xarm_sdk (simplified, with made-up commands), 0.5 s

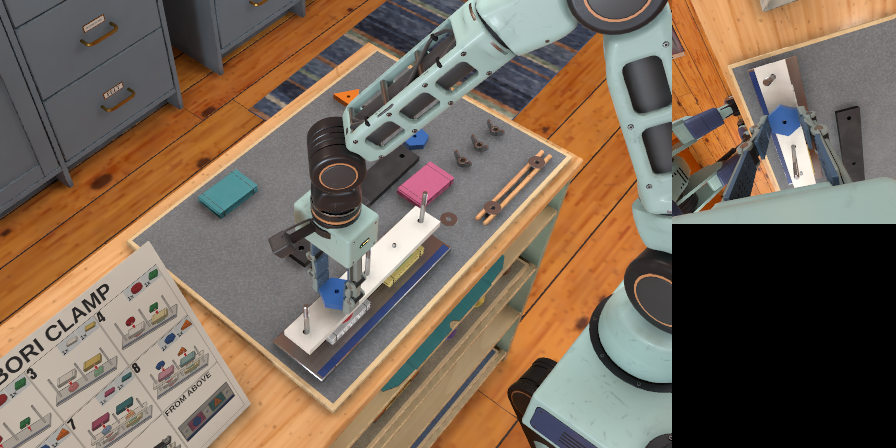R 409 174 114, 0 0 -100, 100 0 0, 44. Base. Camera -1 648 1064, 40 -47 -79, -75 -66 0
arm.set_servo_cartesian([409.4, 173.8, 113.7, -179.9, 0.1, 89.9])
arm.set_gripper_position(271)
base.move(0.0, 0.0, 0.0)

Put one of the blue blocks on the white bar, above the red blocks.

arm.set_servo_cartesian([408.5, 173.5, 99.3, -179.9, 0.1, 89.7])
arm.set_gripper_position(213)
base.move(0.0, 0.1, 0.0)
